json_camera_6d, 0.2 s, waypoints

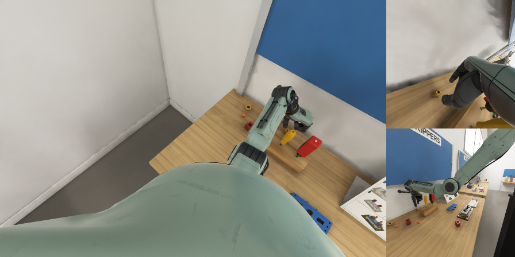R 493 -12 935, 6 52 85, 98 12 -14, 26, tips 19 25 149, 20 88 150, 8 52 89, -13 48 80. Base. Camera 887, 0 -51 -86
{"arm": {"position": [0.493, -0.012, 0.935], "rotation": [0.172, -0.845, 0.507, 0.983, 0.116, -0.140], "gripper": 0.026, "thumb": [0.019, 0.025, 0.149], "index": [0.020, 0.088, 0.150], "middle": [0.008, 0.052, 0.089], "ring": [-0.013, 0.048, 0.080]}, "base": [0.000, 0.000, 0.000]}

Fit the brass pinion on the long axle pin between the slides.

{"arm": {"position": [0.494, -0.005, 0.944], "rotation": [0.172, -0.848, 0.502, 0.983, 0.117, -0.140], "gripper": 0.027, "thumb": [0.020, 0.024, 0.149], "index": [0.019, 0.088, 0.150], "middle": [0.008, 0.052, 0.089], "ring": [-0.013, 0.048, 0.079]}, "base": [0.000, 0.000, 0.000]}
